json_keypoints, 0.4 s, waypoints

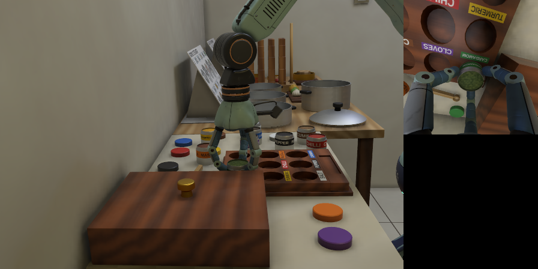R 429 213 55, 0 0 -100, 17 99 0, 47, tips 0 -32 145, 27 16 146, -27 16 146. Base. Camera 300 1046 367, 23 -93 -27, -97 -23 -6
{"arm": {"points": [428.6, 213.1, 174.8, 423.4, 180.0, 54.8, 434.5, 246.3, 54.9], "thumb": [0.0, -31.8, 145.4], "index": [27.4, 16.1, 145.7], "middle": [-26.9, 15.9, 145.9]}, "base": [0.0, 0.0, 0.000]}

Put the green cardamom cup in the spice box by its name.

{"arm": {"points": [428.6, 213.0, 169.7, 422.8, 175.5, 49.6, 435.4, 250.8, 49.7], "thumb": [0.0, -37.1, 145.8], "index": [31.6, 18.3, 145.9], "middle": [-31.9, 18.1, 146.0]}, "base": [-0.7, -0.3, 0.000]}
